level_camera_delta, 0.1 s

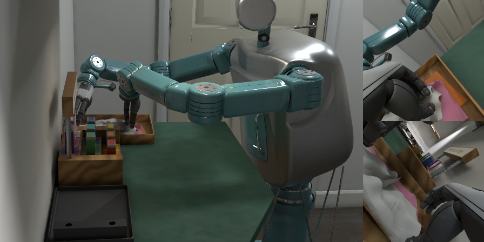R -315 583 1660, -22 92 -33, 2 -33 -94, 62, tips 15 8 125, 21 85 125, 4 85 125. L -139 570 1636, -2 100 8, 21 8 -97, 16, tips 16 -33 123, 21 -63 124, 4 -64 125. Base. Camera 1416, 1 32 95, 100 -4 0

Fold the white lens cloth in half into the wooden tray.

R500501500500500500501t501500500i500500500m500500500 L500506499497506500506t499505501i500497501m500499501
